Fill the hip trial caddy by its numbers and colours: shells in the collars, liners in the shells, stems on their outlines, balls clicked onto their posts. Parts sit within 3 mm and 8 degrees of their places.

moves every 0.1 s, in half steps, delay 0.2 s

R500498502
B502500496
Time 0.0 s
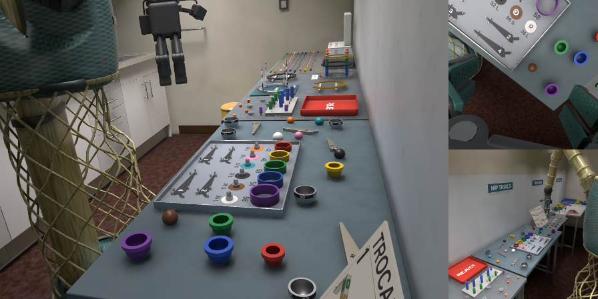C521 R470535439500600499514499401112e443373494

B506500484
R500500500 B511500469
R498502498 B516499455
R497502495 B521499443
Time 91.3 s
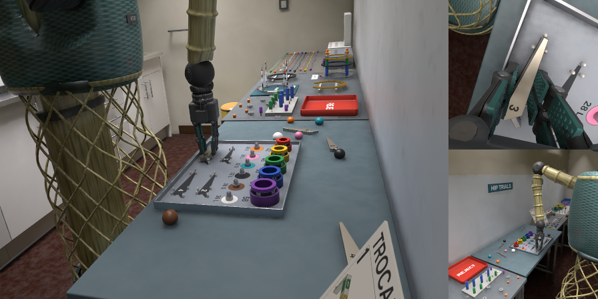C521 R477604518500600500599500484024e489428495

hold
hold
R500502500500500500512
hold
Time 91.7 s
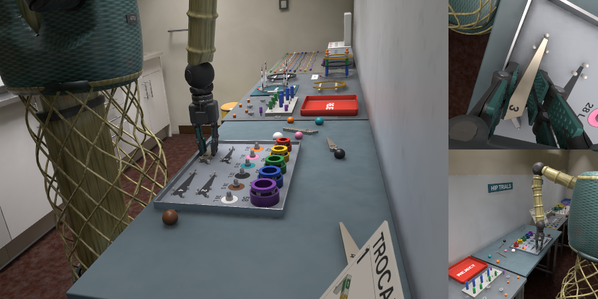C521 R477604518500600499599500484024e489428495

hold
hold
R498500502
Re496504481
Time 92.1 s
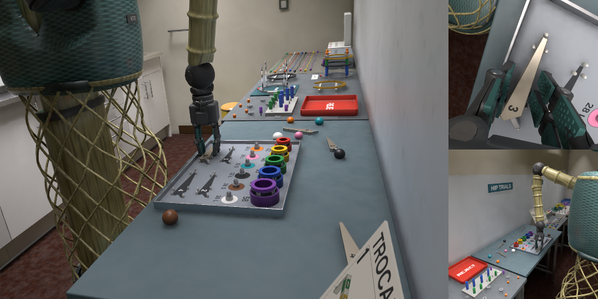C521 R477604518500600499599500483035e489429494

Re491506464
Re488508457
Re487510453
Re487512453
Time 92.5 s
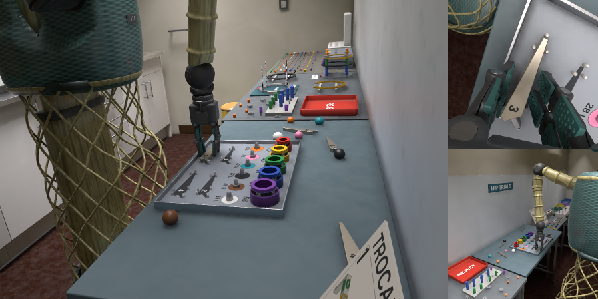C521 R477604518500600499599500484035e488430491

Re485514450
Re482518446
Re481518443
Re477522438
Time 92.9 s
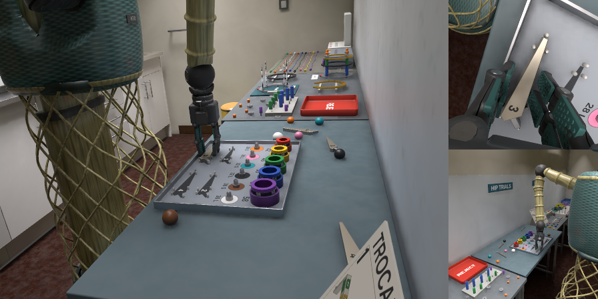C521 R477604518500600499599500484035e485433478

R500498500e475522440
R498480500e477496463
R500458500
R526442505
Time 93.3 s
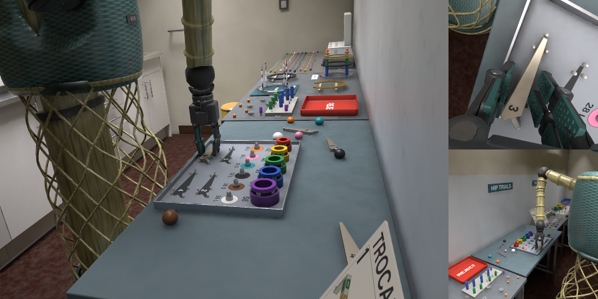C521 R477604518500600499599500483035e481436469

R560440506
R589456505500498502500e518420614
R605478506e519458587
R611494508500496500500e511500525
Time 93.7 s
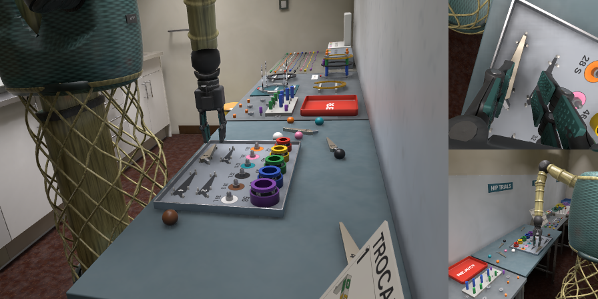C521 R488591518500600500599500484036e480419482

R611498506e500528469
R610500501500496500500e498544449
R607500503500496500500e503550454
R611500508500496498500e507550465
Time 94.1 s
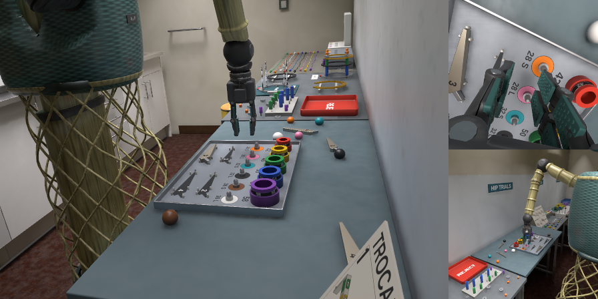C521 R509591519500600500599500486036e481421483

R610500510500496498500
R611500508500494498500
R611500506
R609500505500496498500e518558500
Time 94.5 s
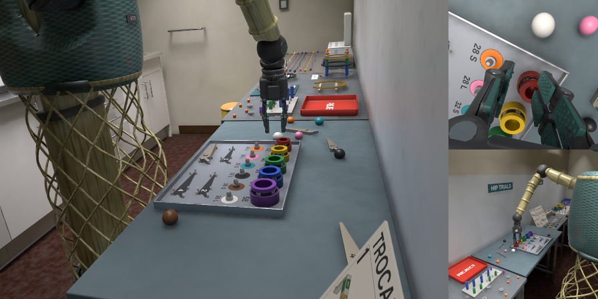C521 R533590521499600500599501490036e483432475

R609500507500496498500e521562506
R607504505500496498500e523560517
R601506506e526558525
R581510504498498498500e522550525
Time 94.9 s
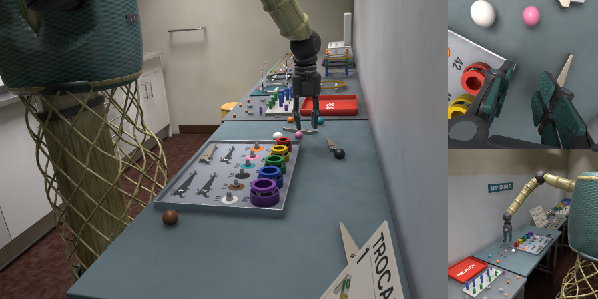C521 R557591522499600500600501493036e487445475

R556514503498498498500e517542520
R528510502
R508504502
hold
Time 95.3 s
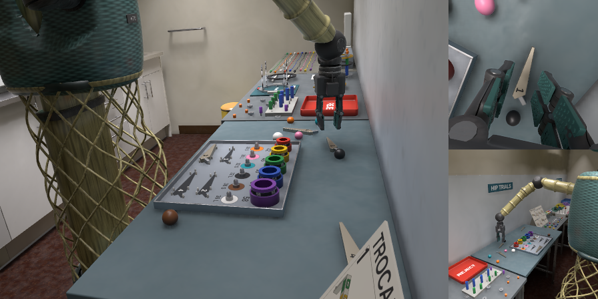C521 R573593522499600500600501494036e491456480

hold
R500516500500500500508
R500536500
R498552500
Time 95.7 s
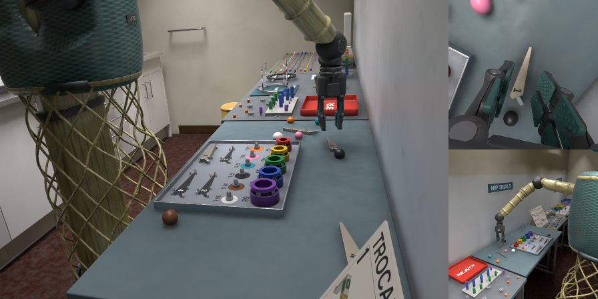C521 R573593522500600500600500494036e492457480

R500554500
R498546500
R500528500
R500514500
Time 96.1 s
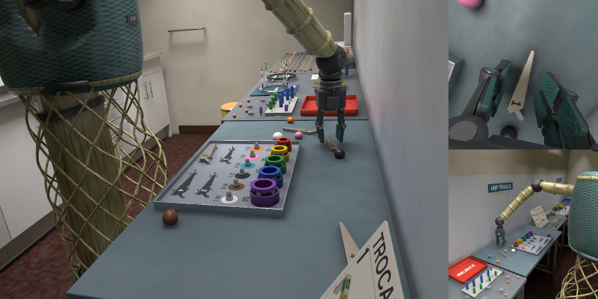C521 R573605522500600500600500494044e494466482

hold
hold
hold
R500498500500500500460
R500498500500500500460
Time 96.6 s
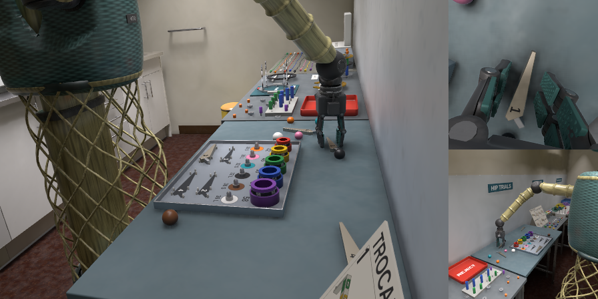C521 R573607522500600500600500494044e494467483

R500500502500500500460
R498500502500500500470
hold
R500500500
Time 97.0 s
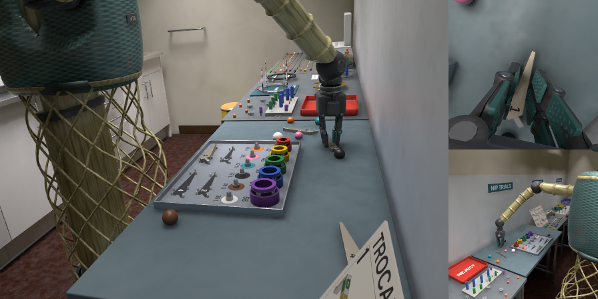C521 R573607522500600500600500494019e494467483

R500488500
R498464500e494476489
R482442498e486448479
R452430497500502500500e479424471
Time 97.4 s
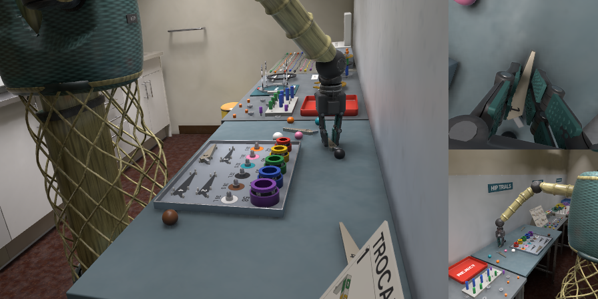C521 R573605522500600500600500494019e494466483

R426436494500504500500e471408470
R406456492500506500500e469418469
R394478489500508502500
R390492488500510502500
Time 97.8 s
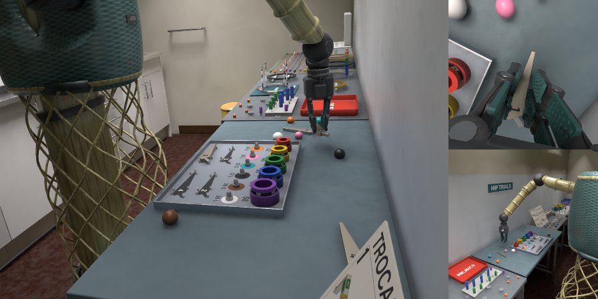C521 R561592521501600500600499493019e489451477

R388498488500510502500
R388500490500510502500e479448494
R390500490500510502500e482452500
R388502488500510502500e487450516
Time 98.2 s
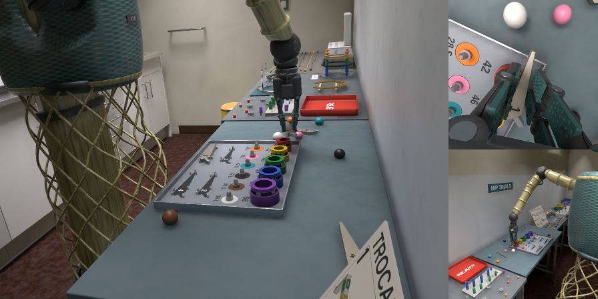C521 R538590519501600500599499486019e484436475

R390502488500510502500e492450529
R392504491500510502500e501452547
R398510492500508502500
R410520492500506502500e516480564
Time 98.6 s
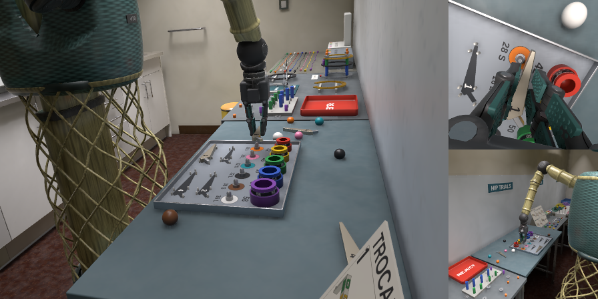C521 R514591516501600500598499478019e481424478

R424526493500506502500e507512507
R448532494e501534462
R471534494500504500500e502540458
R488522498500502500500e504526480
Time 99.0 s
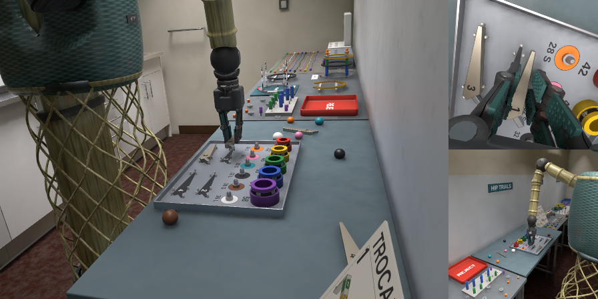C521 R496595515500600500596500473019e483420488

Re501508494
hold
hold
hold
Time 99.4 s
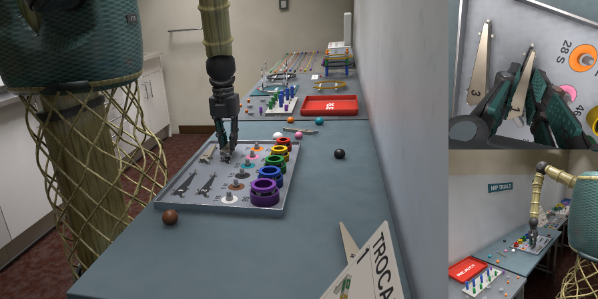C521 R493599515500600500596500472019e483426482

hold
R500500500
R500500500
hold
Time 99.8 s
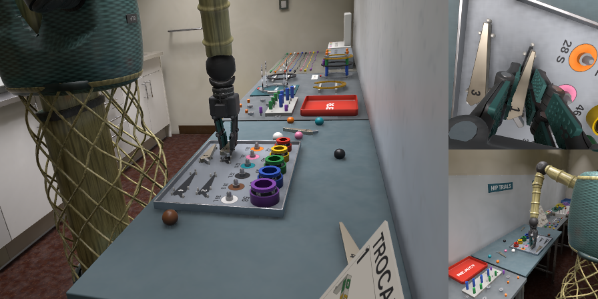C521 R493599514500600500596500473019e483426482

hold
hold
R500500500
R500512502
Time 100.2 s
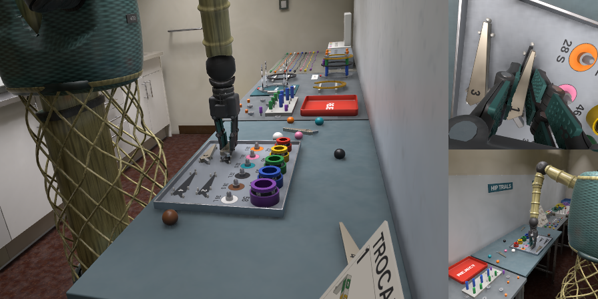C521 R493599514500600500596500473019e483426482

R500522502500498500500
R500526502
R500520502
R500510500
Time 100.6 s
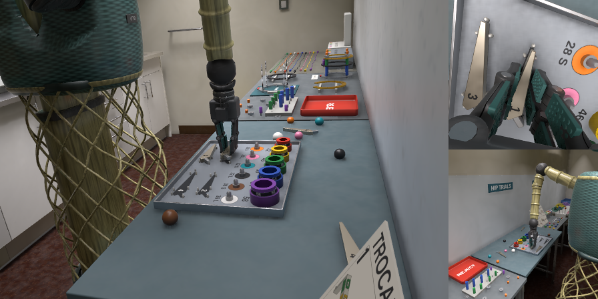C521 R493602514500600500596500473019e484429481

hold
R500502500
hold
R500502500500500500527
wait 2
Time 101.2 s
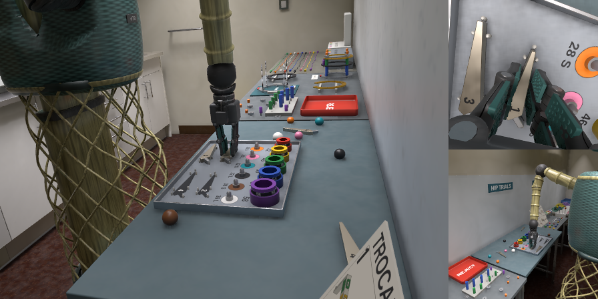C521 R493604515500600500596500473019e485431480

hold
R500496502
R502474502
R509452508
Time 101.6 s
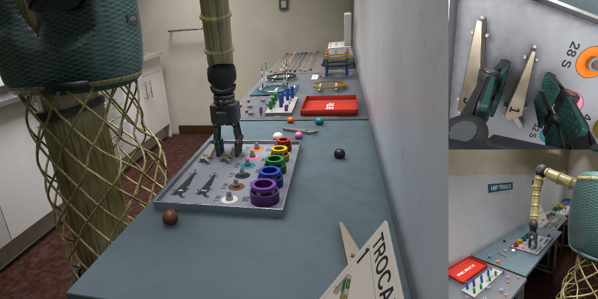C521 R493605514500600500596500473046e485432480

R531444527500492500500e501434576
R556446546498484500500e500450563
R578462560498468500500e499486514
R585480564500452502500e503524476
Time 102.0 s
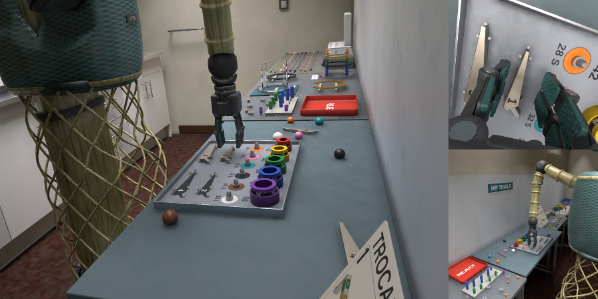C521 R496596517500600500597500475046e484422488

R587494564502442502500e510546469
R591498567502438500500e516554481
R590500571500438498500e520556492
R592500571500438498500e522560500
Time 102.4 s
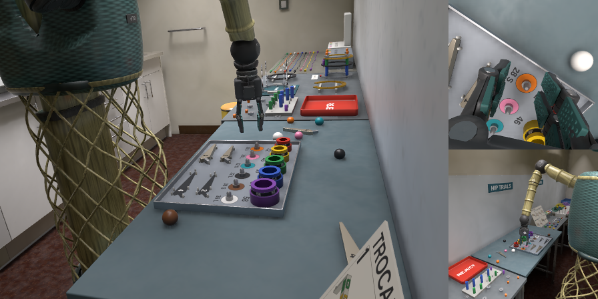C521 R514591530499600500600501507046e485425487

R590500569500438498500e525562509
R591502565500440498500
R587504564500444498500
R583506565500448498500
